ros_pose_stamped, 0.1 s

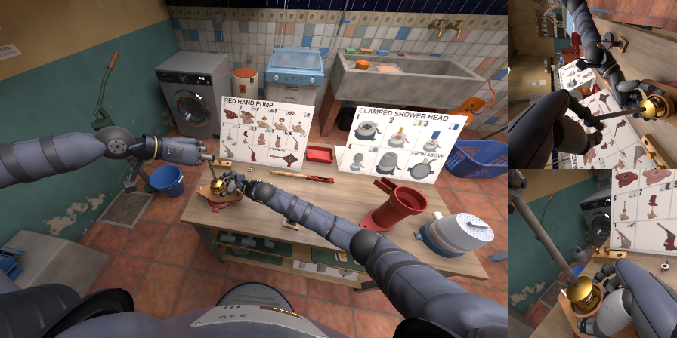R 500 175 75, -13 81 -57, 99 15 0, 36, tips 14 12 124, 16 81 126, 6 45 62, -10 43 56, -22 42 51. L 495 209 248, 70 -12 -71, 17 99 0, 10, tips 15 -38 125, 24 -50 126, 6 -76 125, -10 -40 66, -21 -39 59. Base. Head 5 50. Camera 126 6 647, 64 5 -76, 8 -100 0
right_pose: {position: {x: 0.5002, y: 0.1747, z: 0.0747}, orientation: {x: -0.578, y: -0.673, z: -0.301, w: 0.351}}
right_gripper: {position: 0.0365}
right_thumb: {thumb_x: 0.0135, thumb_y: 0.0118, thumb_z: 0.1240}
right_index: {index_x: 0.0161, index_y: 0.0811, index_z: 0.1255}
right_middle: {middle_x: 0.0061, middle_y: 0.0454, middle_z: 0.0624}
right_ring: {ring_x: -0.0101, ring_y: 0.0431, ring_z: 0.0556}
right_little: {little_x: -0.0220, little_y: 0.0419, little_z: 0.0507}
left_pose: {position: {x: 0.4949, y: 0.2087, z: 0.2483}, orientation: {x: 0.078, y: 0.920, z: -0.032, w: 0.382}}
left_gripper: {position: 0.0104}
left_thumb: {thumb_x: 0.0154, thumb_y: -0.0376, thumb_z: 0.1247}
left_index: {index_x: 0.0241, index_y: -0.0501, index_z: 0.1257}
left_middle: {middle_x: 0.0061, middle_y: -0.0759, middle_z: 0.1254}
left_ring: {ring_x: -0.0096, ring_y: -0.0402, ring_z: 0.0660}
left_little: {little_x: -0.0211, little_y: -0.0391, little_z: 0.0594}
base: {forward: 0.0000, left: 0.0000, turn_left: 0.000}
head: {pan: 0.080, tilt: 0.871}

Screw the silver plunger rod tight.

right_pose: {position: {x: 0.5002, y: 0.1742, z: 0.0715}, orientation: {x: -0.578, y: -0.674, z: -0.300, w: 0.350}}
right_gripper: {position: 0.0215}
right_thumb: {thumb_x: 0.0130, thumb_y: 0.0487, thumb_z: 0.1151}
right_index: {index_x: 0.0193, index_y: 0.0441, index_z: 0.1153}
right_middle: {middle_x: 0.0062, middle_y: 0.0454, middle_z: 0.0623}
right_ring: {ring_x: -0.0102, ring_y: 0.0434, ring_z: 0.0555}
right_little: {little_x: -0.0216, little_y: 0.0419, little_z: 0.0507}
left_pose: {position: {x: 0.4955, y: 0.2089, z: 0.2480}, orientation: {x: 0.078, y: 0.921, z: -0.032, w: 0.381}}
left_gripper: {position: 0.0052}
left_thumb: {thumb_x: 0.0154, thumb_y: -0.0426, thumb_z: 0.1247}
left_index: {index_x: 0.0241, index_y: -0.0499, index_z: 0.1257}
left_middle: {middle_x: 0.0060, middle_y: -0.0751, middle_z: 0.1256}
left_ring: {ring_x: -0.0096, ring_y: -0.0406, ring_z: 0.0654}
left_little: {little_x: -0.0208, little_y: -0.0394, little_z: 0.0587}
head: {pan: 0.082, tilt: 0.871}
